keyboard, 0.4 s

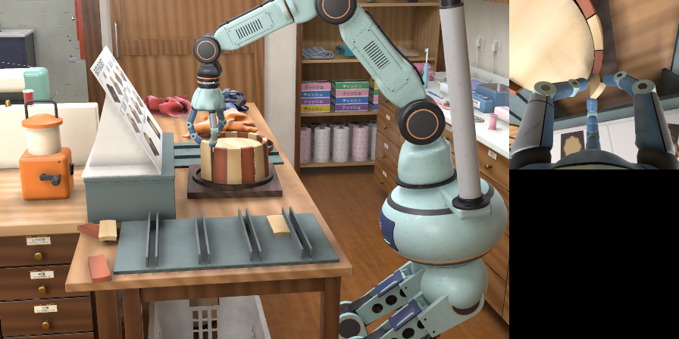R -127 482 1801, -2 100 1, -67 0 -75, 31, tips 0 -19 143, 24 10 145, -24 10 145. Base. Camera 633, 0 30 95, 100 0 0

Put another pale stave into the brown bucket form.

> d4 f5 w4 x15
